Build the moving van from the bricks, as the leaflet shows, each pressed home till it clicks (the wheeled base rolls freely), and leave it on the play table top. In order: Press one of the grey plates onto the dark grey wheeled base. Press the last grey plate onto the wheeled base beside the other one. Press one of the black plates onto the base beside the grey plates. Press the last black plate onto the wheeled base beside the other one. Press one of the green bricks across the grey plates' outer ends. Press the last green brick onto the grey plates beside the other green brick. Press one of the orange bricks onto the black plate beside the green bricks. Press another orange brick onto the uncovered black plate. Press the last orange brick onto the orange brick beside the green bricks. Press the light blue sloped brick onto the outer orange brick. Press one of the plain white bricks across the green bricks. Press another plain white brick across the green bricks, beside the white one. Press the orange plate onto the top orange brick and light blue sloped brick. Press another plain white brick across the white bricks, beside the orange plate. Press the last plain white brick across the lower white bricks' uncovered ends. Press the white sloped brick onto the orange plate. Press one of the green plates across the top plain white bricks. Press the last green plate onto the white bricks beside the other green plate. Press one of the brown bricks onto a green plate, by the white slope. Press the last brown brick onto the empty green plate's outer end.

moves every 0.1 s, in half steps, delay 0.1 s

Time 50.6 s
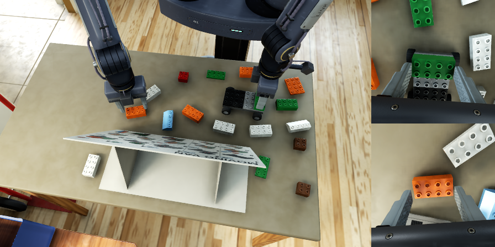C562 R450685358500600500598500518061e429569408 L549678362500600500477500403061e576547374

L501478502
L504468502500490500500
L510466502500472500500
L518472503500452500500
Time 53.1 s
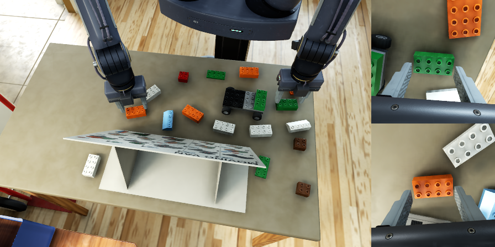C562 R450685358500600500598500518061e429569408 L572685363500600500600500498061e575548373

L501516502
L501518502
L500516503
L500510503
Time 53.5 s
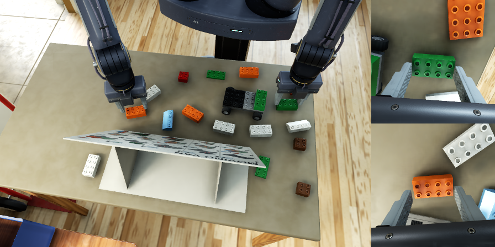C562 R450685358500600500598500518061e429569408 L572688363500600500600500498061e574551370

hold
hold
L501500502500500500484
hold
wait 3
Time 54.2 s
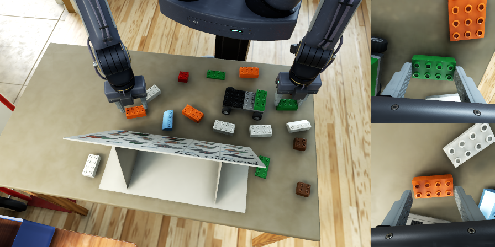C562 R450685358500600500598500518061e429569408 L572688363500600500600500498061e574552369

hold
L501494502
L501480502
L498458501500494500500
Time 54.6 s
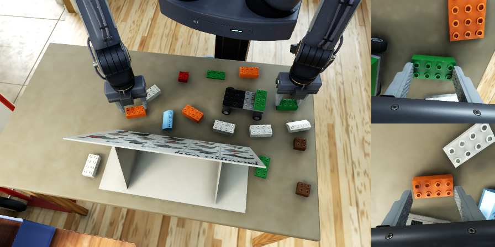C562 R450685358500600500598500518061e429569408 L572688363500600500600500498056e574551369

L497438503500484500500
L491426502500468500500
L481424503500450500500
L466434503500438500500
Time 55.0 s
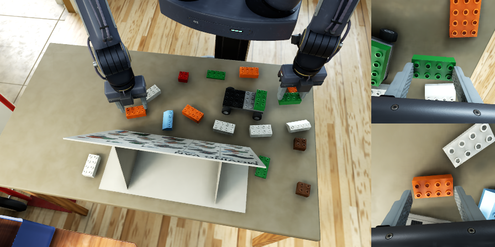C562 R450685358500600500598500518061e429569408 L571677363500600500600500509056e576542380

L452450502500434500500
L443464502500434500500
L438474501500434500500
L435484504500434500500
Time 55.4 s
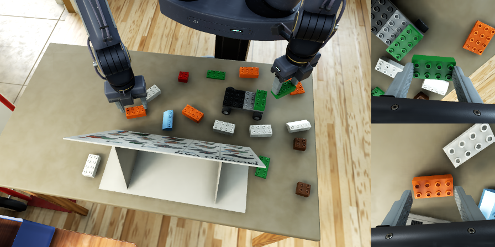C562 R450685358500600500598500518061e429569408 L562666363500600500585500552056e570535391

L433490503500434500500
L432500504500434500500
L432514504498434501500
L444532503498444501500
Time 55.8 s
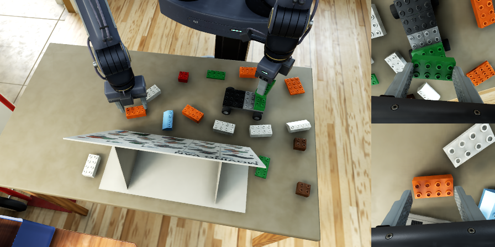C562 R450685358500600500598500518061e429569408 L548664364501600500552499585056e555534396

L467550502498460501500
L487554501500476500500
L497544503
L500526503
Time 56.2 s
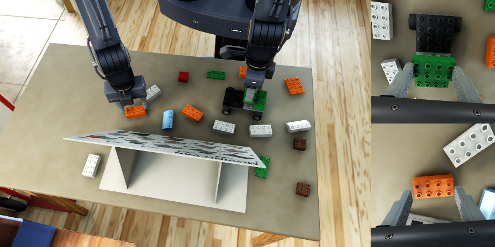C562 R450685358500600500598500518061e429569408 L540673364501600500524500597056e544541392

L501510502498500501500
hold
hold
L508500501
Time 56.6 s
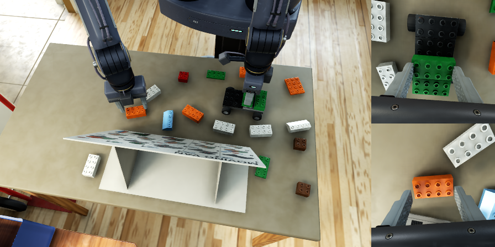C562 R450685358500600500598500518061e429569408 L540677364500600500522500597056e543543389

L513500499
L510504499501500502500
L506506500
L502508499
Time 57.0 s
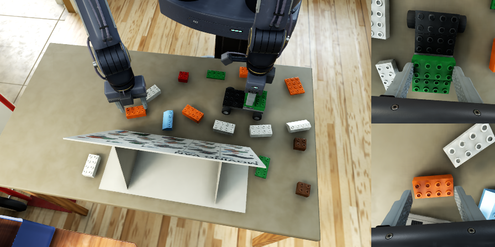C562 R450685358500600500598500518061e429569408 L541677364500600500522500597056e544544387

L500506497
L499506498
L500510500
L501516502
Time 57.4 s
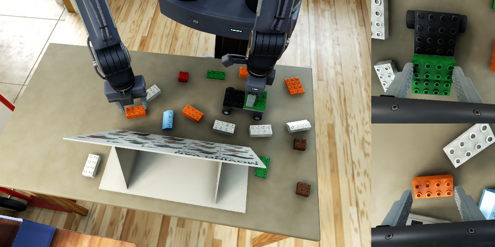C562 R450685358500600500598500518061e429569408 L541678363500600501522499597056e544544386

L501516502
L501506502
L501496502
L501494502
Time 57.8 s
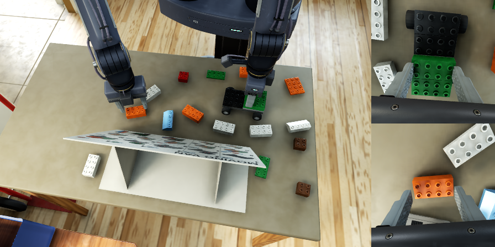C562 R450685358500600500598500518061e429569408 L541679364500600500522500597056e544545385

hold
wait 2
L501498502500500500510
L501498502500500500505
hold
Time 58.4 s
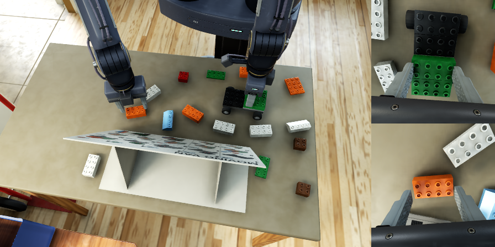C562 R450685358500600500598500518061e429569408 L541678364500600500522500597056e544545386

hold
hold
hold
L501496502
L497486500500504500500
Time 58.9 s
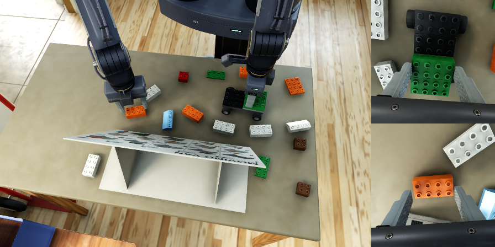C562 R450685358500600500598500518061e429569408 L541678364500600500522500597061e544545386

L492476499500510500500
L476474497500526500500
L461480495500542500500
L448490492500558500500
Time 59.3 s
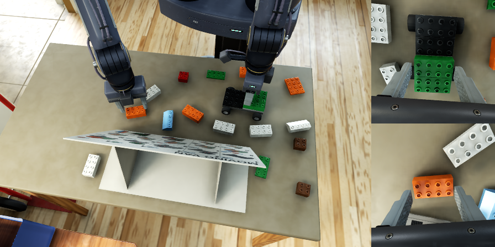C562 R450685358500600500598500518061e429569408 L539674363500600500531500595061e544542390

L442496492500570500500e490506495
L442498492498574501500e494510490
L444500491498574501500e492512488
L442502492500574500500e490514485
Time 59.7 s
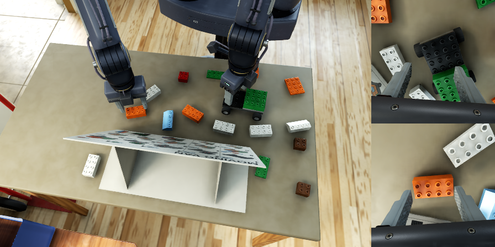C562 R450685358500600500598500518061e429569408 L528673361500600500570500572061e542543390

L445502492500574500500
L448502492500572500500
L448504492500574500500
L445506492500572500500
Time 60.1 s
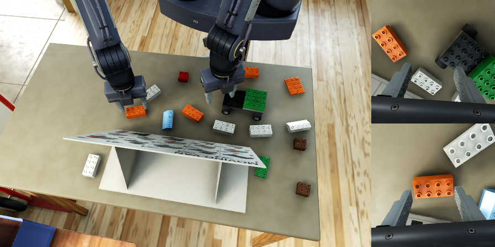C562 R450685358500600500598500518061e429569408 L516674359500600500597500526061e540546387

L444506493500574500500
L442510492498574501500
L444516491500570503500
L454528493501560502500
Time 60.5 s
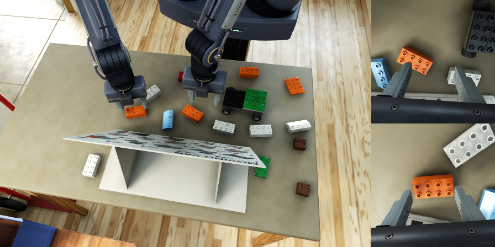C562 R450685358500600500598500518061e429569408 L504675357500600500596499474061e537550383

L466536495500548500500
L483536499500528500500
L496530501
L501518502
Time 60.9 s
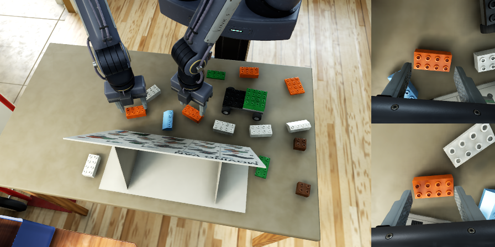C562 R450685358500600500598500518061e429569408 L496682356501600500582500443061e534558378

L501506502
hold
hold
L501506502
L501514502
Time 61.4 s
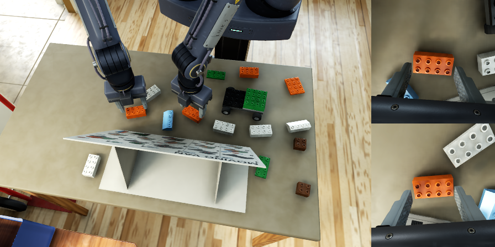C562 R450685358500600500598500518061e429569408 L496685356500600500582500442061e533560377

L501520502
L501518502
L501510502
hold
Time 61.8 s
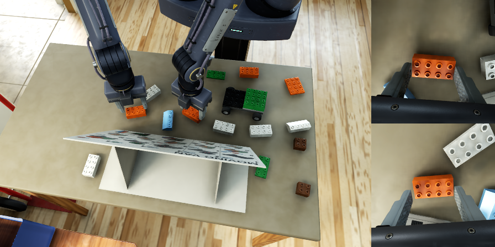C562 R450685358500600500598500518061e429569408 L496688356500600500582500443061e531562376

hold
hold
hold
L504500502
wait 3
L501500502500500500484
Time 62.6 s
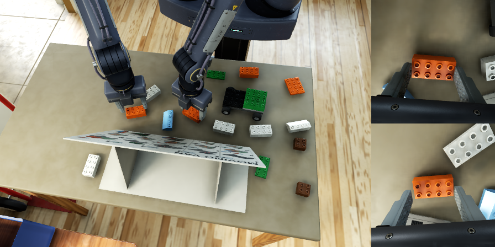C562 R450685358500600500598500518061e429569408 L496689356500600500582500443061e531562376

hold
hold
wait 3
L501498502
L501484502
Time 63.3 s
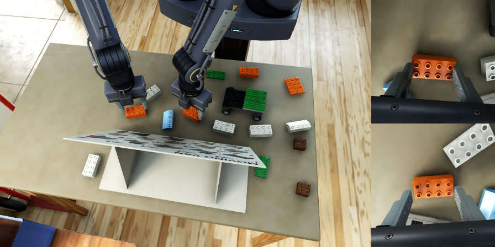C562 R450685358500600500598500518061e429569408 L496688356500600500582500443056e531562376

L507466502498504501500
L522450507498522501500
L540444513500544500500
L560450517500562500500
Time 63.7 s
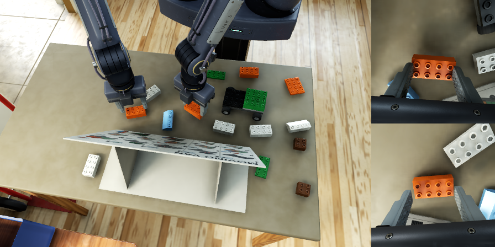C562 R450685358500600500598500518061e429569408 L499681357500600500576500435056e535558378

L575456519500572500500
L579466521500574500500
L578470522502576499500
L582476524500576497500
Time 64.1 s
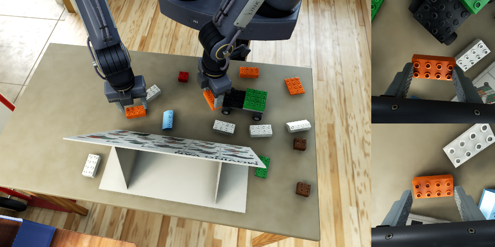C562 R450685358500600500598500518061e429569408 L514673361499600500534500406056e550548378

L582482524499574498500
L574500521500564500500
L560518517500550500500
L533530511500528500500
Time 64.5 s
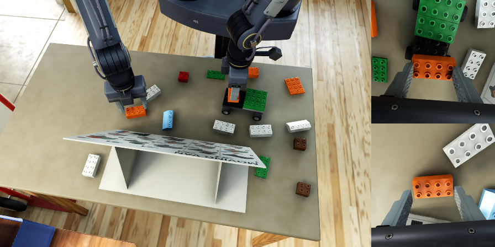C562 R450685358500600500598500518061e429569408 L529671365500600500486500401056e565544378

L514532507
L503520503
hold
L501498502500500500500
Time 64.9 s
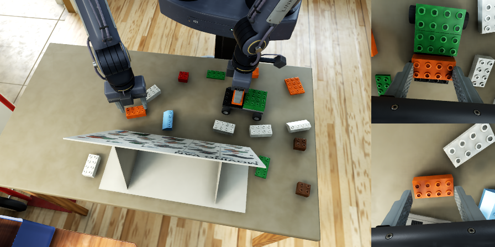C562 R450685358500600500598500518061e429569408 L532676366500600500478500402056e564547375

hold
L500500500
R501500502
R501506502 L506500500500502500500
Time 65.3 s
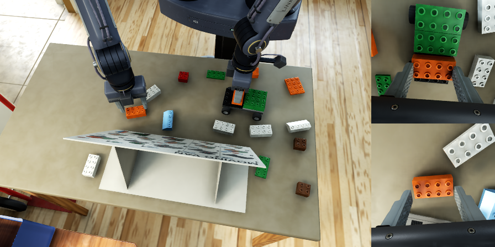C562 R450685358500600500598500518061e429569408 L532676366500600500478500402056e564547375

R501514504 L511502498500504500500
R500518503 L510506499500504500500
R500518503 L506508500
R501510502 L502506499
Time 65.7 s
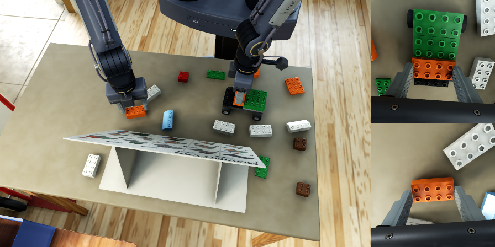C562 R450688358500600500598500518061e430571407 L533677365500600500476500403056e565547375

L500504497
L502508499
L501512502
L501516502
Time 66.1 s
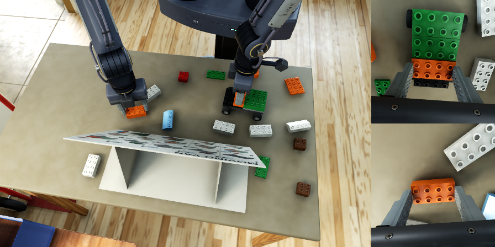C562 R450688358500600500598500518061e430571407 L533678365500600500476500403056e564548374

L503518500
L503510500
L503498500
L501496502
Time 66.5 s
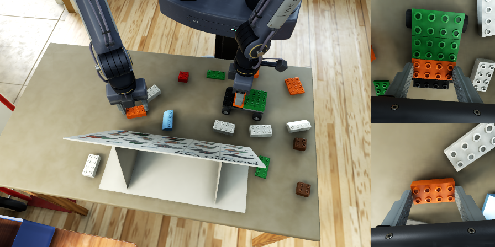C562 R450689358500600500598500518061e430571407 L533679365500600500476500403056e563548374

L501494502
hold
hold
hold
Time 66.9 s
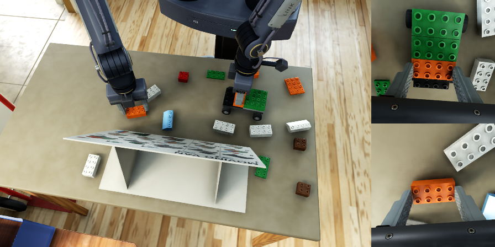C562 R450688358500600500598500518061e430571407 L534678365500600500476500403056e564548374

hold
hold
L500498500
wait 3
R500502500500500500484 L501498502500500500510
L501498502500500500505
hold
hold
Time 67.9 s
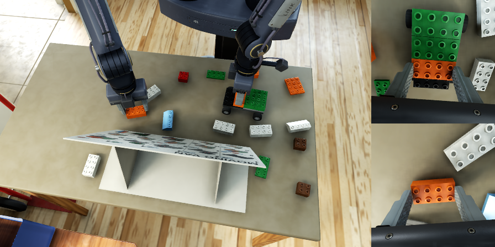C562 R450689358500600500598500518061e430571407 L534678365500600500476500403056e564548374

hold
hold
R501492502 L501492502
R504476502 L504478502
